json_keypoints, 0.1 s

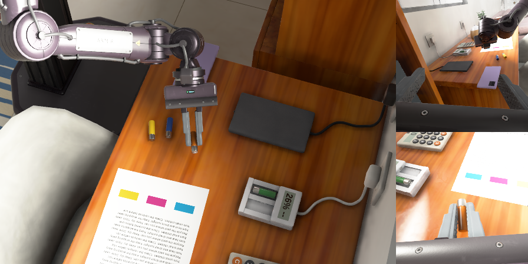R 502 -393 68, 32 -74 -59, -92 -39 0, 13. L 392 107 190, 43 -90 -7, -86 -39 -33, 110. Camera 724 -1030 1333, -15 46 -88, 95 32 0
{"right": {"points": [463.8, -304.0, 139.0, 517.3, -386.6, 68.4, 487.2, -399.4, 68.2]}, "left": {"points": [340.9, 215.3, 198.2, 336.4, 82.2, 168.5, 448.5, 132.3, 211.0]}}

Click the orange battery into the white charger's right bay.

{"right": {"points": [470.7, -323.1, 141.8, 531.1, -400.0, 71.5, 514.2, -410.6, 71.4]}, "left": {"points": [340.9, 215.4, 198.2, 336.5, 82.3, 168.4, 448.5, 132.5, 211.1]}}
